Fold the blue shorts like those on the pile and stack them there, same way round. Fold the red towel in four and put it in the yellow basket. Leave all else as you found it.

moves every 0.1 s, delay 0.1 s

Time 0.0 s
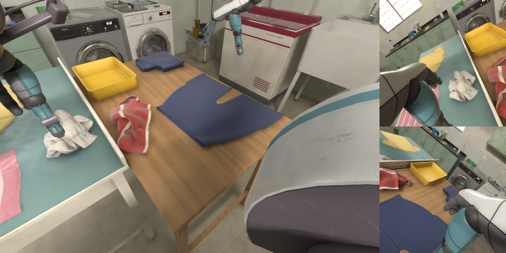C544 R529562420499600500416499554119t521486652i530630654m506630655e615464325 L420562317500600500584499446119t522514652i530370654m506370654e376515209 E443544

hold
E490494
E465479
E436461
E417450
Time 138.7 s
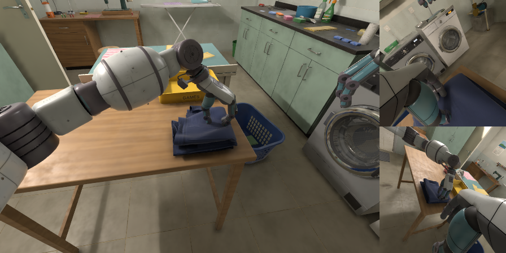C542 R597556327500600500418500557060t521518653i530598655m506599655e675539225 L524605371500600500400500508034t521469654i530415655m506415654e411566310 E490542

R498500501 L499489500499499499500m500499501e497491501
R496500503 L498479500499498499500
R494500504 L497471500500497500500i500499500
R492500506499500500500 L495467500500495500500
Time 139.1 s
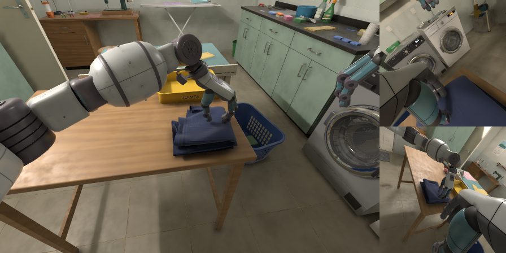C542 R596556328500600500418500557060t521518653i530598655m506599655e675539225 L524600371500600499400500506035t521470654i530415655m506414655e410562311 E490542

R490500508 L492467499500492500500t500501500
R488500511 L485468497500490500500t500502500i500498500m500498500e481481495
R487499514 L479469496500488499500t500501500i500500499m500500499e474481491
R485498516 L473470494500487499500t500503500i500497500m500497500e470483488
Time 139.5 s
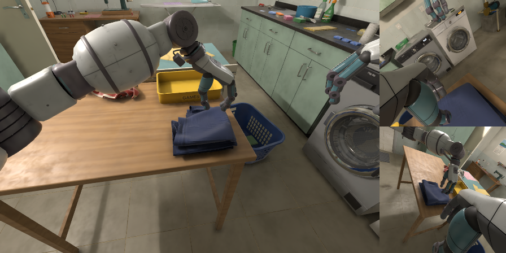C542 R592556331500600499418501557060t521518653i530598655m506599655e675538231 L520586371500600500400500495036t521470654i530414655m506414655e404555310 E490542

R483499517 L468473492500487500500t500501500i500499500m500500499e467485485
R483499519 L465475491500487500500t500504500i500496501m500496500e466485483
R484499520 L463477491499487500500t500501500i500499500m500499500e465486480
R483499519 L462480491499487500500t500504500i500497500m500496500e465488478
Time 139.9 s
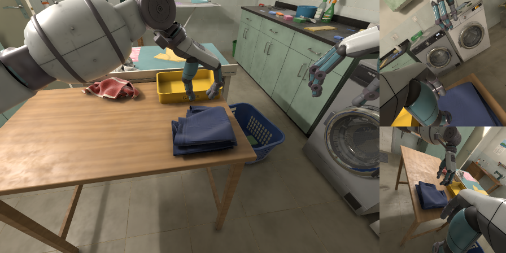C542 R585555339500600499418501557060t521518653i530598655m506599655e673537243 L507574367501600500403501475040t521472654i530411655m506412654e390548303 E490542

R483499518 L462483491500487500500t500500499i500500499m500499500
R483499517501501500500 L464486491500488500500t500504500i500497500m500496500
R484499517 L465488492499489500500t500501500i500499500m500499500
R484499516500501500500 L466491492499489500500t500504500i500496500m500497500e473493477
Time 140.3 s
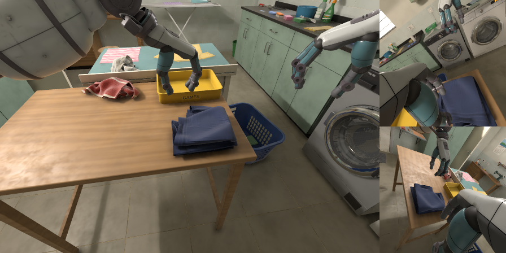C542 R578555347500600499418500557060t521518653i530598655m506599655e670537254 L490566363501600500410501457045t521474653i530410654m506409654e376543293 E490542

R484499516500502501500 L465492492500490500500t501501500i500499500m500499500e474492476
R483499515 L464492492500490500500t501503500i500497500m500497500e476493476
R483499515501501500500 L464491492500490500500t500501500i500499500m500499500
R483499515501501499500 L463492492500490500500t500502500i500498500m500498500
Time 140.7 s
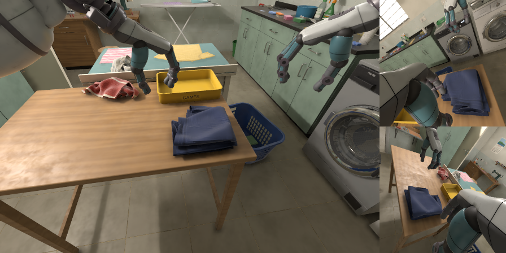C542 R571554353499600499419500559060t521518653i530598655m506599655e667537263 L475562360501600500418501443050t521477653i530407654m506406654e364541283 E490542

R483499515500502500500 L462493492499490500500
R482499515 L462494492499490500500t500502500i500498500m500498500
R482499515500501500500 L462494492500490501500m500499500e479493471
R482499514501502500500 L461495492500490501500t500502500i500498500m500499500
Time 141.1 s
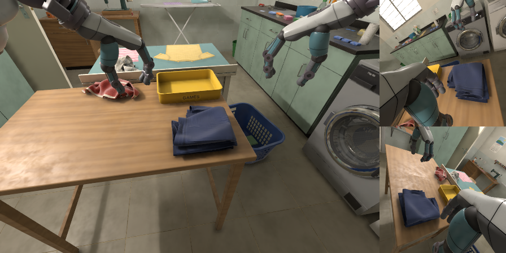C542 R563554360500600499420500560060t521518653i530598655m506599655e663537273 L459559356501600500428501431054t521479653i530405654m506404655e355540271 E490542

R482499513501502500500 L460495491500490500500m500499500
R482500513 L460497491500490500500t500502500
R482500514500501500500 L459497492500490500500i500499500m500499500
R484500513500502500500 L463498492499491500500m500499500e485497471
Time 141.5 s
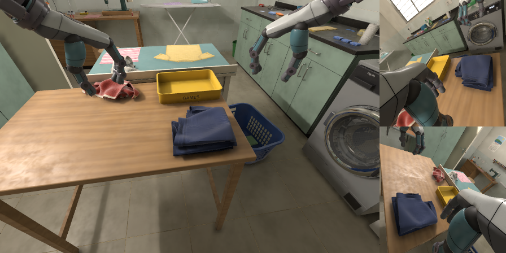C542 R555554366500600499422500562060t521518653i530598655m506599655e658537282 L441557353501600501439501421057t521481653i530403654m506403655e346539258 E490542

R486500511e491497514 L468498493499492500500
R490499507 L476498495500494501500
R493499505 L484500496500496501500
L493500498
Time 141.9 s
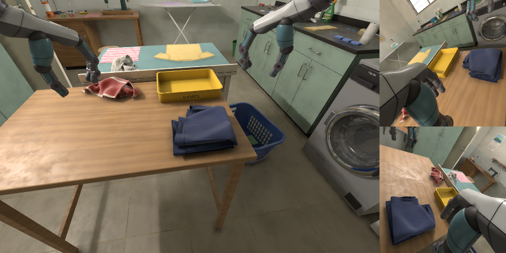C542 R549553371500600499423500563060t521518653i530598655m506599655e654534288 L427555349501600500449501414059t521482653i530403654m506402655e341538247 E490542

L498500500
L500500501500500500500
hold
hold
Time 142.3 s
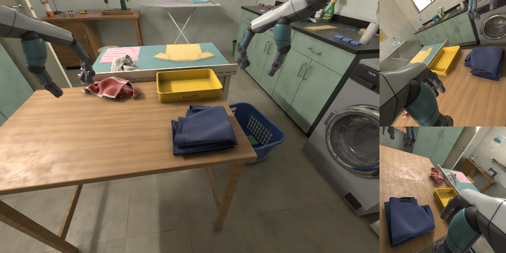C542 R548553371500600499423500563060t521518653i530598655m506599655e653534289 L425555349501600500451501413059t521482653i530402654m506402655e340538245 E490542

B501502500
B503506500
B504510500
B506514500
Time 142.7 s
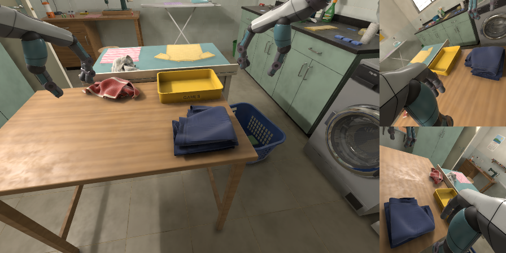C542 R548553371499600500423500563060t521518653i530598655m506599655e653534288 L425555349500600500451501413059t521482653i530402654m506402655e340538245 E490542

B508517501
B510521501
B511524501
B512527500
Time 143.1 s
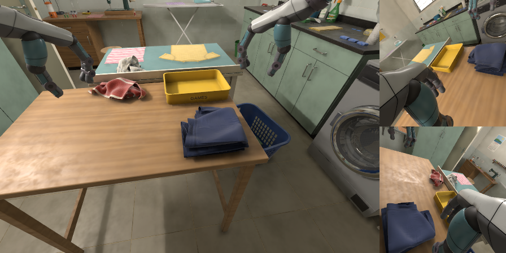C542 R548553371499600500423500563060t521518653i530598655m506599655e654534288 L425555349501600500451501413059t521482653i530402654m506402655e341538245 E490542

B513530501
B514532501
B515534501
B516536501
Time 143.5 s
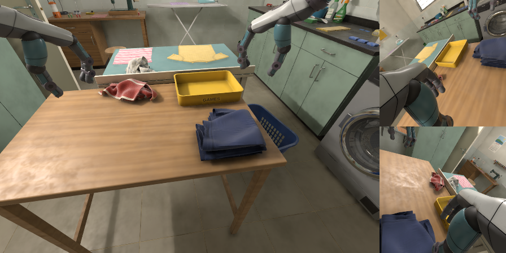C542 R548553371500600500423500563060t521518653i530598655m506599655e655534288 L425555349501600500451501413059t521482653i530402654m506402655e342538245 E490542

L500500500 B517537501
R499500500 B517538501
B517538501
B517538501
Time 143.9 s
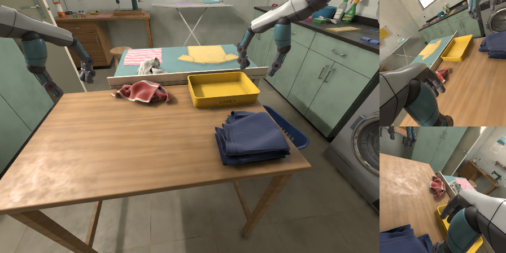C542 R548553371500600499423500563060t521518653i530598655m506599655e655534288 L425555349501600500451501413059t521482653i530402654m506402655e343538245 E490542

B517538501
B517537501
B516536501
B515534501
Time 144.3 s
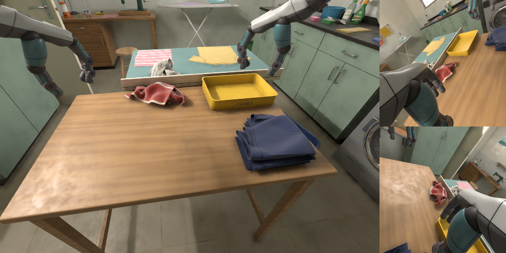C542 R548553371500600499423500563060t521518653i530598655m506599655e655534288 L425555349501600500451501413059t521482653i530402654m506402655e343538245 E490542

B514532501
B514529501
B512527501
B511524501
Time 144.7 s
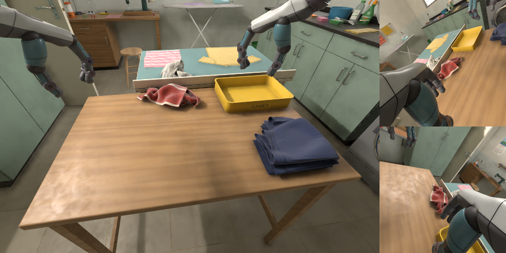C542 R548553371500600500423500563060t521518653i530598655m506599655e655534288 L425555349501600500451501413059t521482653i530402654m506402655e342538245 E490542

B509520500
B507517500
B506513500
B504509500
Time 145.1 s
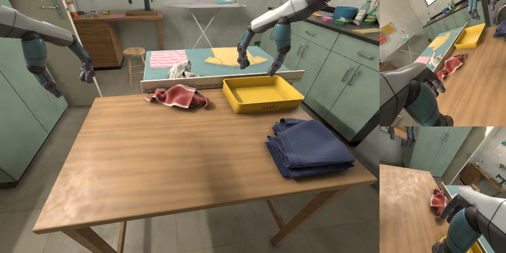C542 R548553371500600499423500563060t521518653i530598655m506599655e653534289 L425555349501600500451501413059t521482653i530402654m506402655e341538245 E490542

B502505500
hold
hold
hold
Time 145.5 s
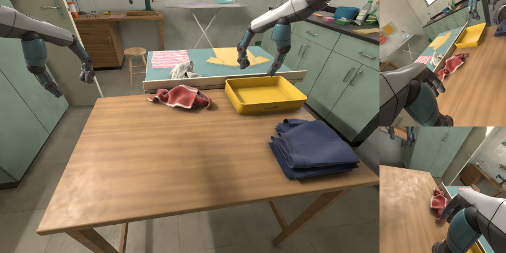C542 R548553371500600499423500563060t521518653i530598655m506599655e653534289 L425555349501600500451501413059t521482653i530402654m506402655e340538245 E490542

hold
hold
R496501501500501500500 L501501505500501500500
R492503502501502501500 L504501512500503500500
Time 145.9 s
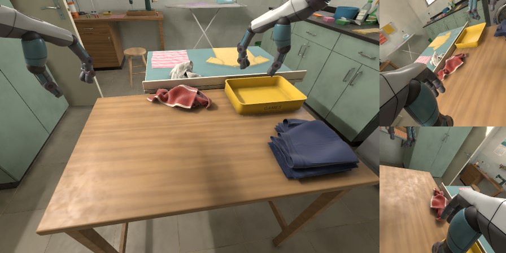C542 R548553371500600499423500564060t521518653i530598655m506599655e653534289 L425555349501600500451501413059t521482653i530402654m506402655e340538245 E490542

R487506504502503502500i500499500m500499500 L508503521500505500500
R482509506503504502500t500501500i500498500m500498500 L510505528501506500500t500499500i500501500m500501500
R478512507503505502500t500503500 L512507533501508499500
R476513507504506503500t500501500 L512509536501509499500t500498500m500502500e517504531
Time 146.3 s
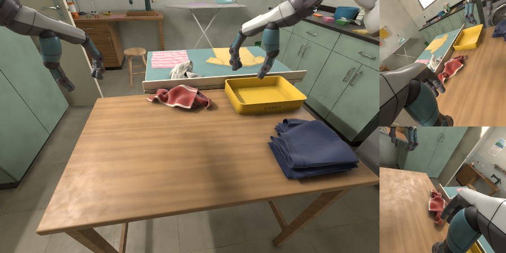C542 R541556373497600502426496567059t521518653i530597655m506598655e651535291 L429557359501600501444501417058t521481653i530403654m506403655e344539253 E490542

R475514507504507503500t500503500i500498500m500499500 L512510538501509500500t500497500i500501500m500501500e518504531
R476516508504507503500t500501500i500499500m500499500 L512511537501509500500t500493500i500504500m500502500e519506530
R477517508504506503500t500503500i500498500m500498500 L512513535501509499500t500499500i500501500m500501500e519509528
R478517508504506503500t500501500 L512514535502509499500t500496500i500503500m500503500e519508526
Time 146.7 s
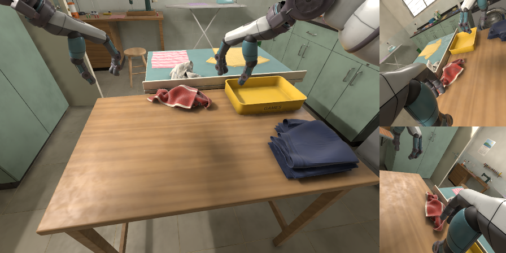C542 R531562377494599508434490574055t522521653i530596655m506596655e648537295 L434562375502600501433502426052t521477653i530405654m506404655e352542267 E490542

R479518508504506503500t500503500i500498500 L512516534502509500500t500502500i500501500m500501500
R480518509504506503500t500499500i501500500 L511515533501510500500t500501500m500501500
R481519509504506503500t499500500i500499500m500499500 L511516532501510500500t500501500
R482520509504507503500e492508509 L511518532501509500500t500499500i500501500m500501500
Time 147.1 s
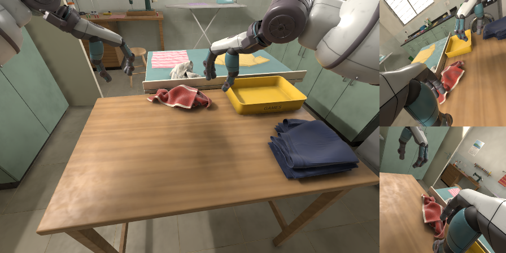C542 R521570381491599514441483579052t522522653i530594655m506595655e644541300 L439568390503600501422504437051t521478653i530406654m506406655e361545279 E490542

R482520509505506503500t500501500m500499500e491508509 L511519531501509499500t500496500i500502500
R483521510505506503500 L510518530502509499500t500499500i500501500
R484522510505506503500 L510519529502509500500m500501500
R485522510505505503500 L510520529501509501500
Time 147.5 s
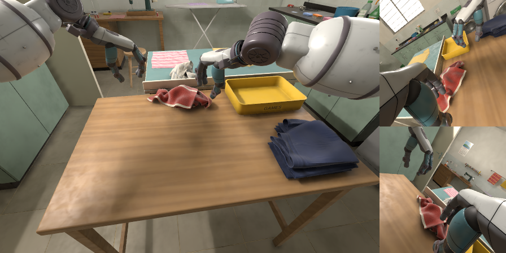C542 R514579386488597521450475583051t521522653i530594655m506594655e639545305 L444577403505600502414506449048t521476653i530408654m506407654e373550290 E490542

R486524510505504503500 L509522529500509500500
R487526511506503503500 L509524527500509500500e534503523
R487527511506503503500e492519505 L509528526501509501500e535502522
R487527510506503503500e491519505 L508528525501509501500
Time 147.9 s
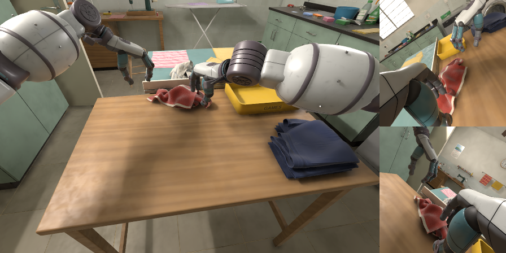C542 R507589390485594529457467584051t521522653i530594655m506594655e635552308 L448587415506600501408506462048t521476653i530408654m506408654e388552301 E490542

R490525509506503503500e492519503 L507527523501508501500
R492524508505502502500 L506525519501507501500
R494518506504501502500 L505518514501505501500
R496511504502501501500 L503511509500503501500
